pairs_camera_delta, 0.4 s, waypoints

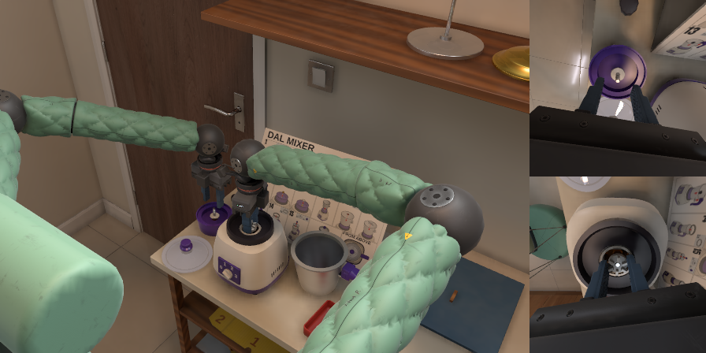R -36 122 1274, 0 79 61, 39 -56 73, 29. L -151 68 1453, 0 79 61, 81 36 -47, 42. Base. Camera 1039, 0 -79 -61

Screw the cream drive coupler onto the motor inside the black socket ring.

R: position x=-1 y=+0 z=+0 rotation rx=-0.5 ry=+39.1 rz=+30.1 grip=-10 | L: position x=+0 y=+0 z=+0 rotation rx=+0.2 ry=+0.1 rz=-0.1 | base forward=-1 left=+0 turn_left=+0.0
